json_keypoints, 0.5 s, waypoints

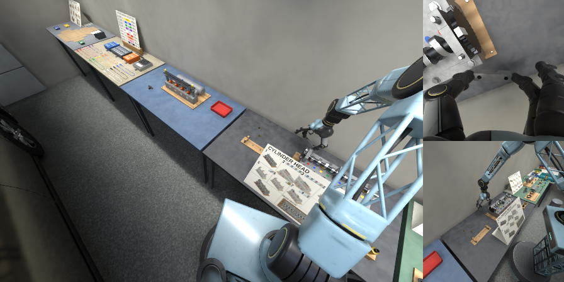R 745 -168 148, 1 0 -100, 76 65 0, 76, tips 0 -52 176, 30 95 176, 0 47 178, -30 95 176. Base. Camera 8 228 938, 54 20 -82, 35 -94 0
{"arm": {"points": [744.1, -167.6, 267.6, 708.5, -199.2, 147.4, 782.0, -136.9, 147.8], "thumb": [0.0, -52.3, 175.7], "index": [30.3, 95.0, 175.8], "middle": [0.0, 47.3, 177.7], "ring": [-30.3, 94.7, 176.2]}, "base": [0.0, 0.0, 0.000]}

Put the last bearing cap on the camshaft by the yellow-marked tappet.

{"arm": {"points": [637.4, -320.4, 317.0, 597.1, -325.0, 197.0, 678.2, -316.7, 197.1], "thumb": [0.0, -38.8, 174.5], "index": [30.3, 94.7, 176.0], "middle": [0.0, 27.9, 174.8], "ring": [-30.3, 94.5, 176.2]}, "base": [-0.1, 0.0, 0.000]}
